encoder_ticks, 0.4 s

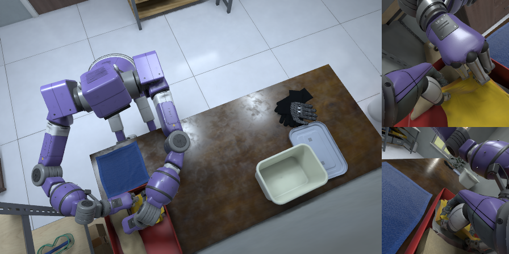R joints 95 37 -48 93 97 -79 -49, 538 -70 51, 5 15 -99, -5 99 14, 2, tips 15 40 122, 24 57 125, 6 57 124, -10 42 58. L joints 119 6 -72 52 94 -74 -46, 633 -64 51, 5 9 -99, -5 99 9, 3, tips 16 -40 123, 24 -58 125, 6 -58 125, -10 -42 58. Torso joints 264. Base. Camera 704 160 1200, -33 11 -94, 33 94 0
3134,2472,1502,3107,3157,1152,1494,2,15,40,122,24,57,125,6,57,124,-10,42,58,3398,2120,1229,2644,3112,1211,1524,3,16,-40,123,24,-58,125,6,-58,125,-10,-42,58,264,0,0,2048

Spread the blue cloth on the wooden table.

3136,2476,1502,3109,3155,1147,1494,20,15,30,124,23,64,125,7,64,125,-10,40,65,3399,2111,1229,2632,3112,1212,1521,19,15,-30,125,23,-64,126,6,-64,126,-10,-41,66,264,0,0,2048
